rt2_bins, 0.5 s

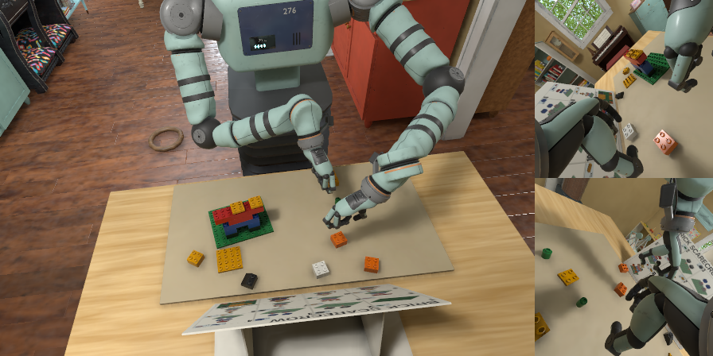R 376 76 883, 0 -1 -100, 96 28 0, 25, tips 13 13 91, 13 66 91, 5 37 62. L 517 99 899, 0 -1 -100, -23 97 -1, 28, tips 13 -11 90, 13 -67 91, 5 -37 62. Base. Camera 965 -72 1594, -67 0 -75, 9 99 -8

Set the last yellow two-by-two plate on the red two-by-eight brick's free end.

0 130 208 96 128 128 112 176 128 128 128 128 128 128 128 128 128 129 130 126 129 128 125 166 128 128 128 128 128 128 128 128 128 128 128 128
